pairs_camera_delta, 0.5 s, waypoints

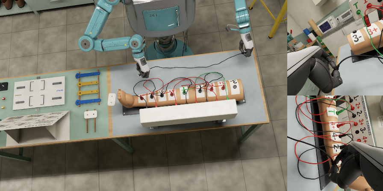R -15 -124 1798, -24 51 83, 58 76 -29, 1, tips 17 35 106, 18 58 108, 6 44 65. L 588 -242 1777, 5 57 82, -43 -73 54, 2, tips 18 -34 106, 19 -57 107, 7 -45 65. Base. Camera 1808, -13 -31 -94

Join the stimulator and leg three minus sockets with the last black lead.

R: position x=+72 y=+63 z=-109 rotation rx=-3.2 ry=-7.6 rz=-28.0 grip=-1 thumb thumb_x=+1 thumb_y=+5 thumb_z=-1 index index_x=+1 index_y=-4 index_z=-2 middle middle_x=+0 middle_y=+0 middle_z=-1 | L: position x=-26 y=+47 z=-71 rotation rx=-17.3 ry=-25.2 rz=-3.0 grip=-2 thumb thumb_x=+0 thumb_y=-2 thumb_z=-1 index index_x=+0 index_y=+3 index_z=-2 middle middle_x=+0 middle_y=+0 middle_z=+0
